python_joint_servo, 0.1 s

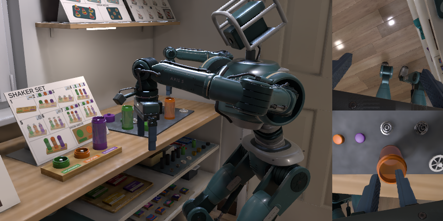R joints 82 129 -72 123 101 -97 29, 168 -525 154, 0 0 -100, -55 -83 0, 25. L joints 107 41 -94 88 103 -98 47, 501 212 200, 0 0 -100, 0 -100 0, 110. Torso joints 274. Base. Camera 752 1104 558, -32 -91 -28, -95 33 1
right.servo_j([1.433, 2.249, -1.255, 2.147, 1.758, -1.694, 0.506])
right.gripper.move(0.025)
left.servo_j([1.872, 0.714, -1.637, 1.533, 1.794, -1.710, 0.827])
left.gripper.move(0.110)
torso.move(0.274)
base.move(0.000, 0.000, 0.000)

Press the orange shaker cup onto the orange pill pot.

right.servo_j([1.430, 2.266, -1.276, 2.141, 1.749, -1.684, 0.480])
right.gripper.move(0.065)
